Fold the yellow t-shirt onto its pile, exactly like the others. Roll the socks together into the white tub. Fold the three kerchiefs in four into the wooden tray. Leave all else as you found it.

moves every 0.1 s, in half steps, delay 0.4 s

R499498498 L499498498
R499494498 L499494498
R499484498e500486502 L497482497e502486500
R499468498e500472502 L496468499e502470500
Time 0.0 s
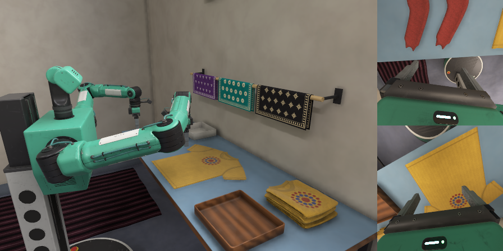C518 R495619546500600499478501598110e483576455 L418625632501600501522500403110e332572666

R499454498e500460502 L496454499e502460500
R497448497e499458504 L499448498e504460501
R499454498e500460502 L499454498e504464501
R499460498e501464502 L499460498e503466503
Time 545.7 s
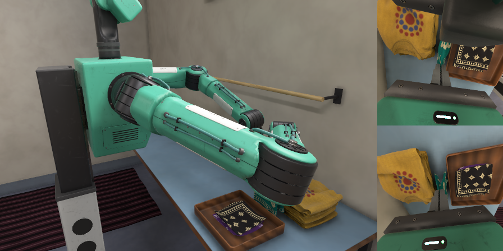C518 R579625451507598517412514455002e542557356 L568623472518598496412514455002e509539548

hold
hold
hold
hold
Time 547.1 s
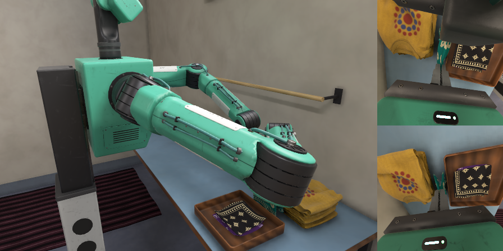C518 R576626449510598519412518455002e539556353 L565624470521598497412518455002e509537548

R454516478508500485500 L454518480505500487500
R454520478508500485500 L454520480508500485500e499568489
R456526478508500485500 L454526478510500486500e494596499
R459530481506500485500 L457532481508500485500e492588492
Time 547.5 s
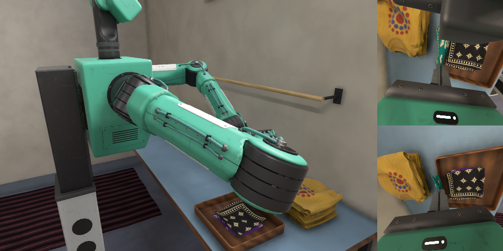C518 R568627445518596523414527456002e532552345 L556625466530596502414527457002e509536545

R461530482506500485500 L459530481508500485500e492566483
R462532480505502487500 L459534481507500487500e489568479
R463534482505502487500 L461534482507500487500e487568478
R467534485505500489500 L465536485505500489500e484568481
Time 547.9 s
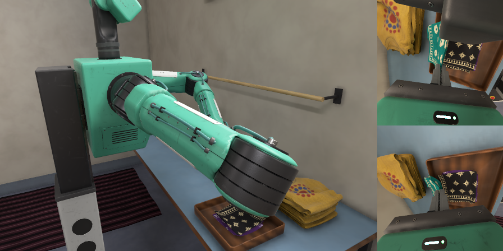C518 R558632439529591529418539458002e525549339 L546630461540591507418539458002e509548544

R470534488504500491500 L469536486505500489500e481566485
R476530490504500491500 L474532489504502491500e479564486
R480528491504500493500 L478528490504502493500e478560490
R481526493503500495500 L481524493503500495500e475558494
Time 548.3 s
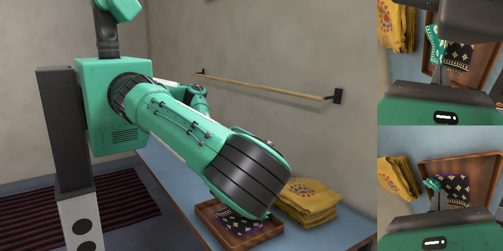C518 R550639436538587532422549461002e522548337 L539637457549587511422549460002e507562540

R483522494501500494500 L483522494501500494500e475554494
R487520495 L487520495501500496500e479546495
R490516498501500496500 L488518497e483534496
R494510499 L492510498500500498500e491518496
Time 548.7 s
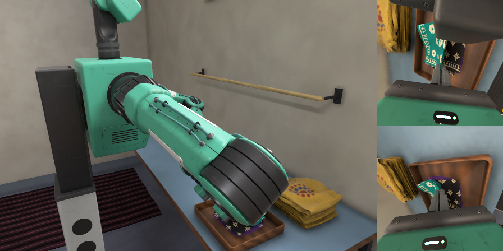C518 R545646433543583535425555462002e521550336 L534644454554583514425555462002e503575537

hold
hold
hold
hold
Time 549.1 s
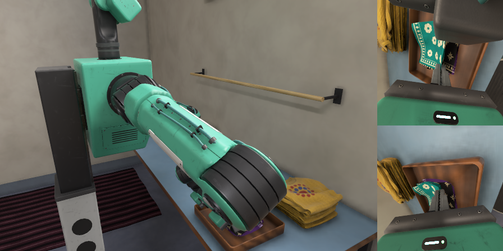C518 R542651432545581536427557463002e521553337 L531649453556582515427557462002e498585536

L498498501
hold
hold
hold
hold
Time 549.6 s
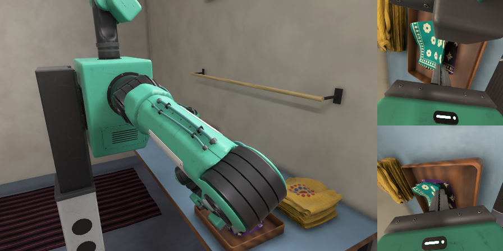C518 R542651432545581537427557463002e521553337 L531649453556581515427557463002e498586536

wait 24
R498496501500500500510 L498496501500500500510e496508499
R496494499500500500516 L496494499500500500516e492514500
R496492499 L496494501e494510500
R496492501500500500508 L496492501500500500508e498502500
R496492501 L498492500
R496492499500500500503 L496490499500500500503
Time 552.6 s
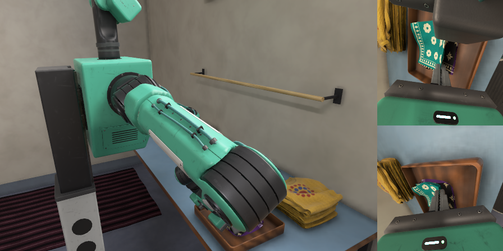C518 R542651432545581537427557463004e521553337 L531649453556581515427557463004e498586536

R489488495 L489488495
R481482493500500500504 L482484491500500498504
R478480490 L478480490
R478482490500500498503 L477480492500500500503
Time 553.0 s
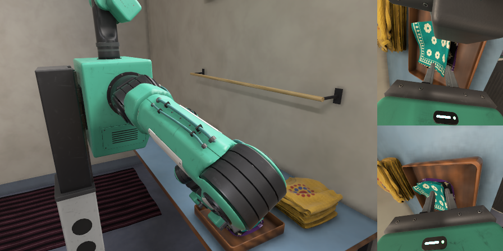C518 R542650432545581537427557463026e521552336 L531648453556582515427557463026e497587536

R478482490 L477480492
R482480491500500502505 L481480493500500502505
R499470498494500509500 L493470504496500507500
R515460504490500516504 L508460518494500517505
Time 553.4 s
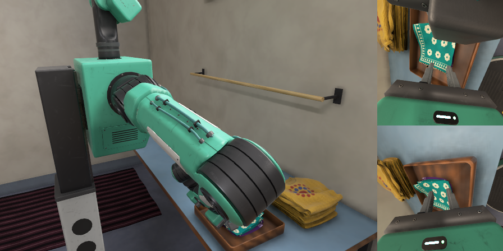C518 R539647430545581537427557463033e519549335 L528645451557581515427558463033e497587535

R522454510489500520500 L516454527491498520500
R522452510487500519505 L516454527490498522504
R521454507487500519500 L514454526490498522500
R521454507488502522505 L514454524490500522505
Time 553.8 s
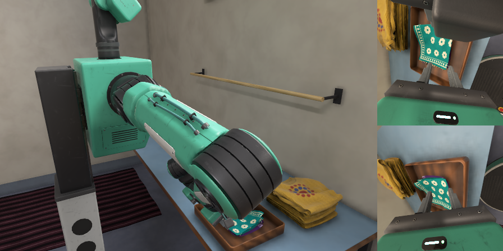C518 R537643428543583535426555462041e517544334 L525641450554583514426555462041e497587535

R523454508488502522500 L512454524491500520500
R523454508488500522505 L514454526491498520505
R521454507488500522500 L514454526493498521500
R519456507489500520500 L514458524493500521500
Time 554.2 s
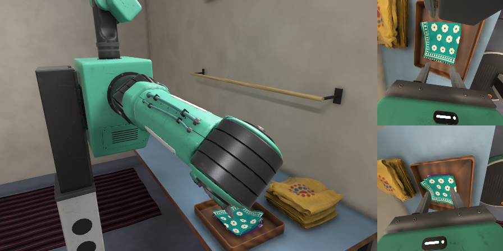C518 R541634430533590528420543458050e517541333 L528633455542590509419542459050e498584544

R511472507493500513500 L509472515495500513500
hold
hold
L496498499
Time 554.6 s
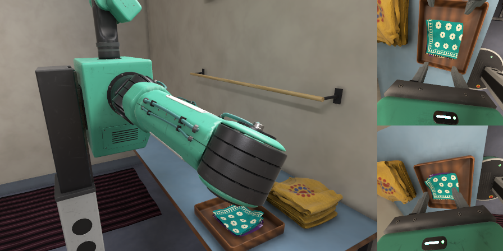C518 R547624431517597519414524456060e520542335 L532622461525597502414524456060e498581550

hold
R498498501 L498498501
hold
hold
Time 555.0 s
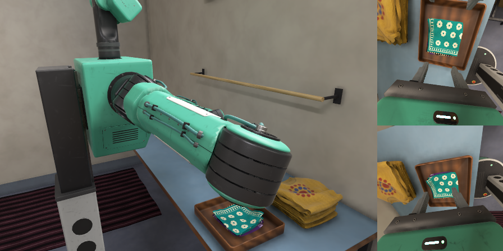C518 R549621432511598516412517455060e522543336 L533619463519598500412517455060e498580552

hold
R482488530499500498503 L480488536500500500503e495492534
R469476558499500498504 L463480571502500500504
R463472573 L454474591
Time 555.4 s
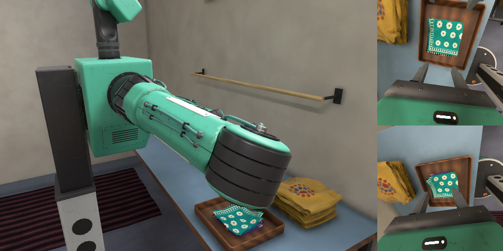C518 R549621432511598516412517455060e522543336 L533619463520598500412518455060e498580552

R463472571496500499500e560548557 L452474589502498500506e479478581
R464472569497500497500 L453474587e479466583
R466472568499502498504 L455474586504500501508e480446588
R464474569499502498500 L455474588e472450586
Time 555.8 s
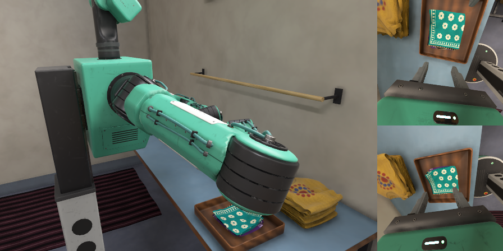C518 R545618439512598516412518455064e526548340 L529616472520598501412518455060e497579559

R463472571499500498500 L455474588504500501500e462464583
R461474571499500498500 L453476587
R464472569499500498504 L453474587502498500504
R464474569499500498500 L453474587504498501500
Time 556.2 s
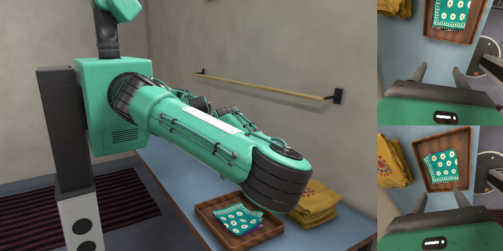C518 R538612454514598514412518456068e539558353 L520611490520598503413519455068e492573577

R464474569499500498500 L455474586
R464474569e546494617 L455474586
R464472569496500499504e551464616 L455474586502500500504
R463472571497500497500e546446617 L455476586504500501500
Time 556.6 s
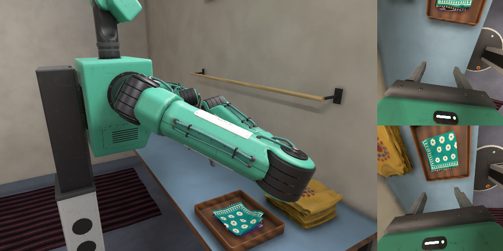C518 R531607469515598513413520456072e551567373 L510606508520598504413520455072e482567594

R461472571e535440614 L455474586
R462474567499500498500e528430608 L453476585
R464472567499500498504e518436606 L455474586502498500504
R464472569e509438601 L456474584504498501500
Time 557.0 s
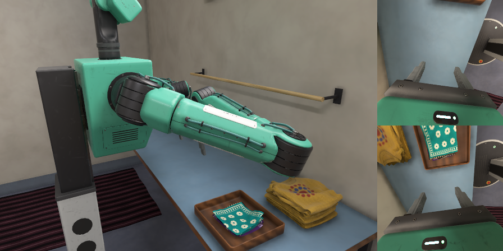C518 R524602483516598511413520455076e561567397 L501601527520598506413520456076e467562610

R466474561498500500500e501448591 L462476577
R478484538e501470554 L475486547
L492494516
hold
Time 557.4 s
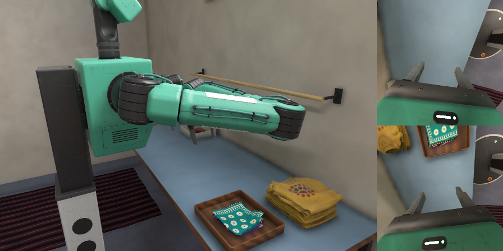C518 R516596498518598510413521455080e567554421 L492596545519598508413521455080e446556623

hold
hold
hold
hold
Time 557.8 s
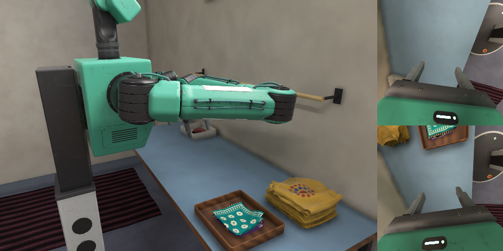C518 R513594506519598509413521455080e567546435 L488594554519598509413521455080e431552628

hold
hold
hold
R499498496
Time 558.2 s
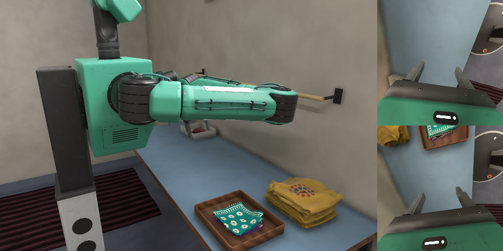C518 R513594505518598509413521455080e567546434 L488594554519598509413521455080e431552628

hold
hold
hold
hold
